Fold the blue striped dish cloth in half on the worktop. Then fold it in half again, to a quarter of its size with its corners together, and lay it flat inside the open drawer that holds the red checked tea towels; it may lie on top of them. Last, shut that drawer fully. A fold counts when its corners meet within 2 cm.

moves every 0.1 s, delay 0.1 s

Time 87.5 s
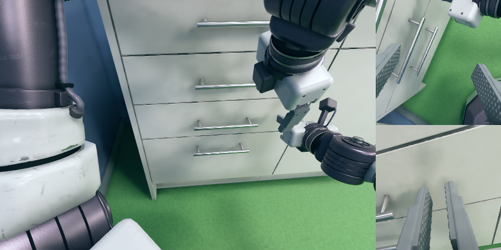C542 R573588357492531595600500508022e615585242 L544555324523587543525537411090e470477307 E540541

R510496469
R507497478
R504498489
R501499496
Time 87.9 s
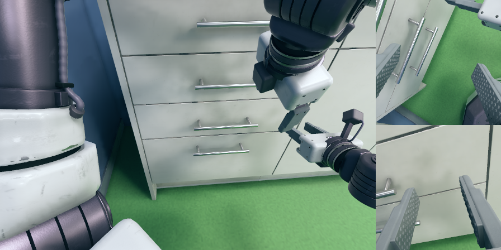C542 R577586346492531595600500508050e621584232 L544555324523587543525537411090e470477307 E540541

hold
hold
hold
hold
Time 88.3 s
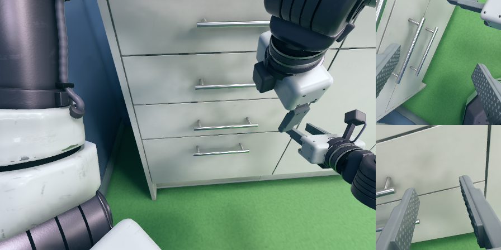C542 R577586346492531595600500508050e622583231 L544555324523587543526537411090e470477307 E540541

hold
hold
hold
hold
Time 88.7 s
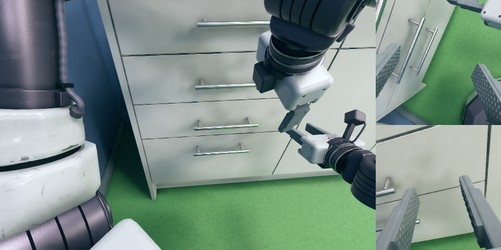C542 R577586346492531595600500508050e622583231 L544555324523587543526537411090e470477307 E540541

done
